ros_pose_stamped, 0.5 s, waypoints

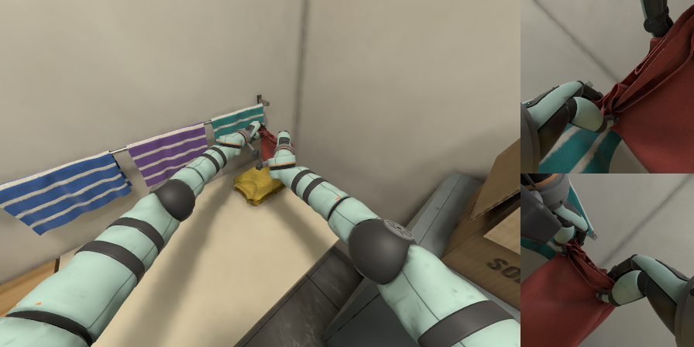R 794 97 946, 76 4 -64, 64 4 76, 4, tips 13 32 104, 18 48 105, 3 48 106. L 872 196 945, 73 -23 -64, -62 19 -76, 3, tips 16 -33 103, 18 -50 106, 3 -48 105. Base. Head 14 26. Camera 211 24 1282, 74 22 -63, 24 -97 -6
right_pose: {position: {x: 0.7940, y: 0.0975, z: 0.9459}, orientation: {x: 0.622, y: 0.660, z: 0.307, w: 0.289}}
right_gripper: {position: 0.0038}
right_thumb: {thumb_x: 0.0125, thumb_y: 0.0315, thumb_z: 0.1043}
right_index: {index_x: 0.0176, index_y: 0.0481, index_z: 0.1053}
right_middle: {middle_x: 0.0029, middle_y: 0.0477, middle_z: 0.1057}
left_pose: {position: {x: 0.8717, y: 0.1960, z: 0.9449}, orientation: {x: -0.537, y: 0.730, z: -0.340, w: 0.249}}
left_gripper: {position: 0.0029}
left_thumb: {thumb_x: 0.0160, thumb_y: -0.0334, thumb_z: 0.1030}
left_index: {index_x: 0.0182, index_y: -0.0499, index_z: 0.1059}
left_middle: {middle_x: 0.0034, middle_y: -0.0480, middle_z: 0.1053}
base: {forward: 0.0000, left: 0.0000, turn_left: 0.000}
head: {pan: 0.249, tilt: 0.451}

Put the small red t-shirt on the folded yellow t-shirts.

right_pose: {position: {x: 0.7096, y: 0.1600, z: 0.8280}, orientation: {x: 0.600, y: 0.679, z: 0.319, w: 0.278}}
right_gripper: {position: 0.0000}
right_thumb: {thumb_x: 0.0136, thumb_y: 0.0417, thumb_z: 0.1014}
right_index: {index_x: 0.0172, index_y: 0.0410, index_z: 0.1025}
right_middle: {middle_x: 0.0033, middle_y: 0.0429, middle_z: 0.1036}
left_pose: {position: {x: 0.7856, y: 0.2606, z: 0.8294}, orientation: {x: -0.536, y: 0.730, z: -0.341, w: 0.252}}
left_gripper: {position: 0.0000}
left_thumb: {thumb_x: 0.0151, thumb_y: -0.0496, thumb_z: 0.0957}
left_index: {index_x: 0.0168, index_y: -0.0341, index_z: 0.0995}
left_middle: {middle_x: 0.0038, middle_y: -0.0401, middle_z: 0.1014}
base: {forward: -0.0001, left: 0.0001, turn_left: 0.000}
head: {pan: 0.247, tilt: 0.452}
